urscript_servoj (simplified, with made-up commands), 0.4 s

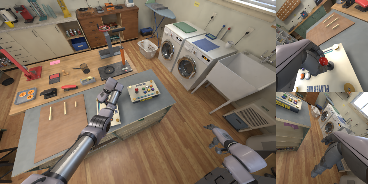R joints -30 65 126 28 -50 44, 399 -420 194, 0 0 -100, 100 0 0, 96, tips 15 -12 123, 26 105 124, 5 106 125, -16 106 122, -40 102 103. L joints 44 2 39 -27 -107 130, 547 383 118, 1 0 -100, 69 -73 0, 27, tips 15 -25 124, 22 -67 125, 5 -67 125, -12 -43 56, -28 -40 50. Torso joints 775. Base. Head 11 57. Camera 228 14 855, 53 11 -84, 20 -98 0
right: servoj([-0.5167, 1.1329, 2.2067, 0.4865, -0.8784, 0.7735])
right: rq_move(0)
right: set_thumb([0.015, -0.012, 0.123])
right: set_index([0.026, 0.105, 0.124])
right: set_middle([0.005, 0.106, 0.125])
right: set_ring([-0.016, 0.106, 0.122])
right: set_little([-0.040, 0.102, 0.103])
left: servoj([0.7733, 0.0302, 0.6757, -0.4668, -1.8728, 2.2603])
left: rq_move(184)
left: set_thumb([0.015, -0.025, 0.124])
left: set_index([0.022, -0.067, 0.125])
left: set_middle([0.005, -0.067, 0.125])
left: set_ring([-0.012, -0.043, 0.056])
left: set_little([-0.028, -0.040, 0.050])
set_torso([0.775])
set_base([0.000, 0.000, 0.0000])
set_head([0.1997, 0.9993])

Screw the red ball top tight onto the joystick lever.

right: servoj([-0.5155, 1.1316, 2.2067, 0.4871, -0.8794, 0.7722])
left: servoj([0.7824, 0.0300, 0.6394, -0.4633, -1.8484, 2.2731])
left: rq_move(223)
left: set_thumb([0.016, -0.043, 0.119])
left: set_index([0.021, -0.057, 0.123])
left: set_middle([0.005, -0.059, 0.122])
left: set_ring([-0.012, -0.042, 0.057])
left: set_little([-0.027, -0.040, 0.051])
set_head([0.1974, 0.9998])
